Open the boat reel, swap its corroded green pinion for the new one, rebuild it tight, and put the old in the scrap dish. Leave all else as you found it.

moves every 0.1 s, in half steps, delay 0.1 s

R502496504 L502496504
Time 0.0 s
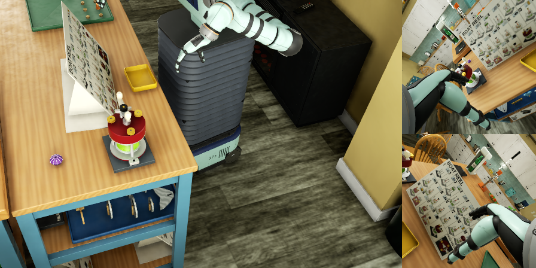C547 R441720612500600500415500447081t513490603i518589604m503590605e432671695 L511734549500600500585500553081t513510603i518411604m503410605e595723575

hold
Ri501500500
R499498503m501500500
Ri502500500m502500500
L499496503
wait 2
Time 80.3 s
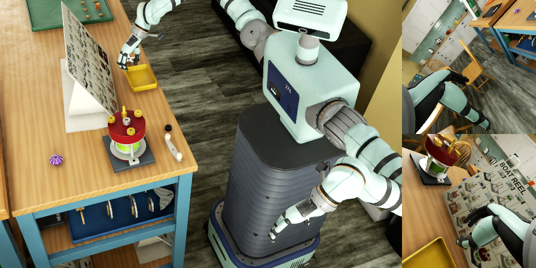C547 R458762574500600500427500431033t512516605i520562606m505562605e525706640 L574734395500600500591500541081t513510603i518411604m503410605e661723409

R527456387499494498500
R525456388498494501500
R525454388498494501500e437516440
R528456389499494498500
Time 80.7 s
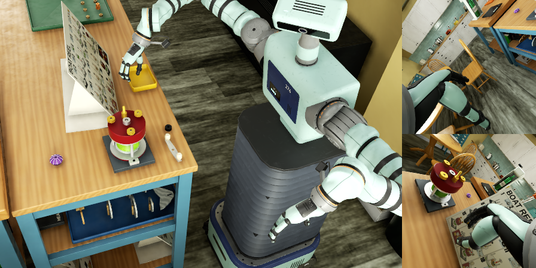C547 R463752548500600500431500428032t513517605i520562606m505562605e511712629 L574734395500600500591500541081t513510603i518411604m503410605e661723409

R526456390500494500500
R525458397498494501500
R524462407498494501500
R519480425498494501500
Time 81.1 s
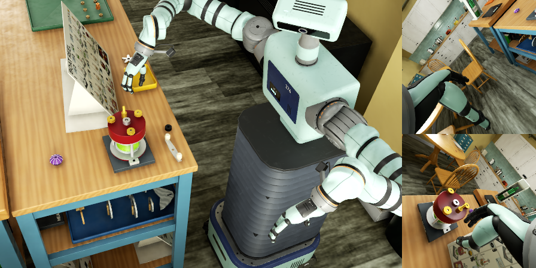C547 R468743524500600501434501425032t513517605i520562606m505562605e500712611 L574734395500600500591500541081t513510603i518411604m503410605e661723409

R514506445
R508522469
R503528492
R502522504
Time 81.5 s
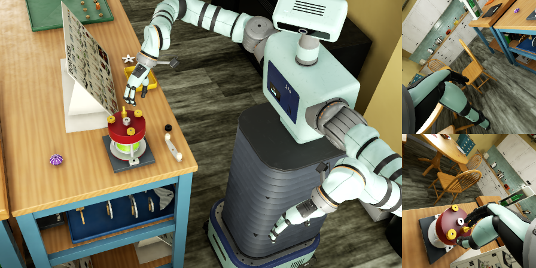C547 R471745513500600500435500424032t513517605i520562606m505562605e497715604 L574734395500600500591500541081t513510603i518411604m503410605e661723409

R502510504
hold
hold
hold
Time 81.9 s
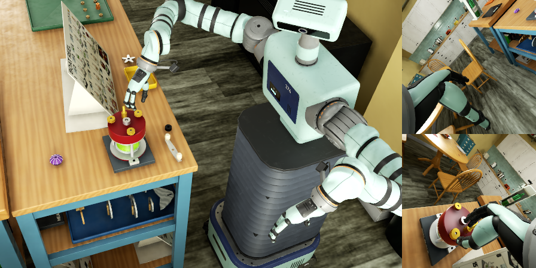C547 R471748513500600500435500424032t513517605i520562606m505562605e497716604 L574734395500600500591500541081t513510603i518411604m503410605e661723409

hold
R502518504
R502536504
R503538501
R503532501t500503500i500496500m500497500
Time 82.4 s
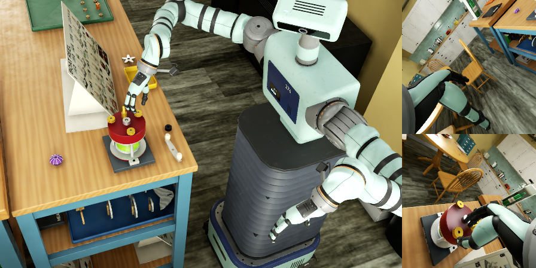C547 R471753513500600500435500424032t513517605i520562606m505562605e497719604 L574734395500600500591500541081t513510603i518411604m503410605e661723409

R502522504t500505500i500494500m500495500
R502510504t500505500i500494500m500495500
Rt500505500i500494500m500495500
Rt500505500i500498500m500499500
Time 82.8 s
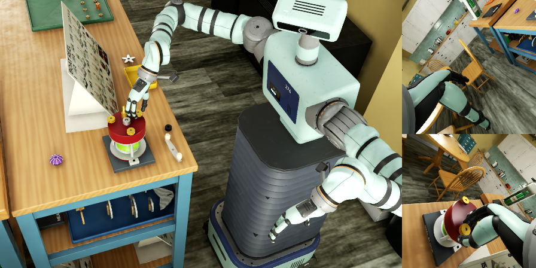C547 R471758513500600500435500424023t513522605i520557606m505558605e497721605 L574734395500600500591500541081t513510603i518411604m503410605e661723409

Rt500505499i499496499m500497499
Rt501514495i499492497m500493497
Rt503523491i498487495m499488495
Rt503524490i498486495m499487495
R499496503500492500500t503527487i497484494m499485493
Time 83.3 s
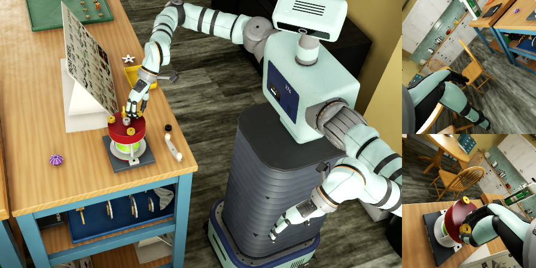C547 R471758513500600500435500424016t513526604i520554605m505556605e497721605 L574734395500600500591500541081t513510603i518411604m503410605e661723409

R499496503500462500500t504534481i497481492m499482491
R500496504500430500500t504535480i497480492m500482491
R498498505500406500500t504536479i497478491m500480490
R497496504500390500500t502528487i497483494m501485494
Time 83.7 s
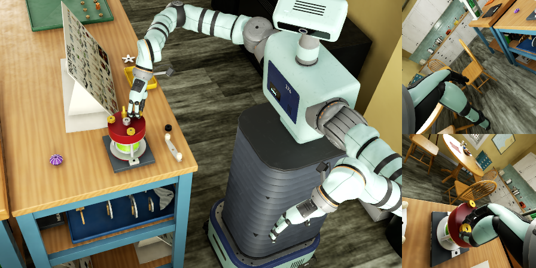C547 R470758513500600501478501402015t514527603i521554605m506556605e497725605 L574734395500600500591500541081t513510603i518411604m503410605e661723409

R499496503500384500500t501510497i498494498m498493498
R499498503500384500500t500501500i501499500m496498500
R498498501500396500500t499500500i500500499m498499500
R498496501500420500500t499500499i500501499m499501499
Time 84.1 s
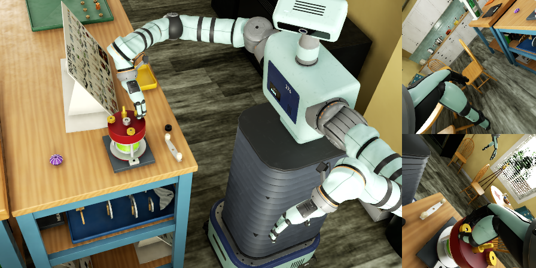C547 R470758513500600500559500419018t515525604i521555605m504556605e493728590 L574734395500600500591500541081t513510603i518411604m503410605e661723409

R501498502500486500500t499500499i500501499
R502498504501554502500t499498499i500502500m499503499
R503496505501594502500i500503500m499503500
R503496505500610500500t499499500
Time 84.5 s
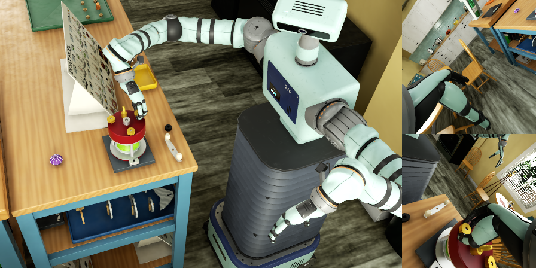C547 R470758513500600501536501407022t515523603i521558605m503558604e494728596 L574734395500600500591500541081t513510603i518411604m503410605e661723409

R504498503500616500500m500499500
R503498501500614500500t498499501i499499501m503500501
R503496501498602501500t498501501i499497501m503497501e505472518
R503496501496578502500i499496501m502497501
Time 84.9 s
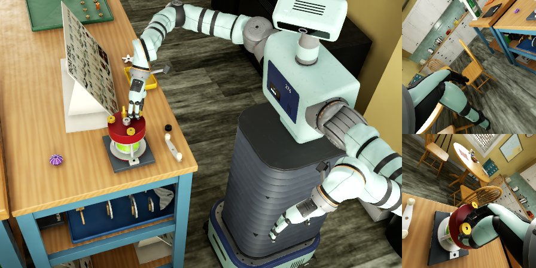C547 R471758513500600501454501411023t513522604i520558606m505558605e497721606 L574734395500600500591500541081t513510603i518411604m503410605e661723409

R500496500498514501500t500499500i500499500m500501500
R501496502500446500500t501509497i499495498m500497498
R500498504501406497500t502519494i499491497m499492497
R498498505499390498500t503529488i498484495m499485495
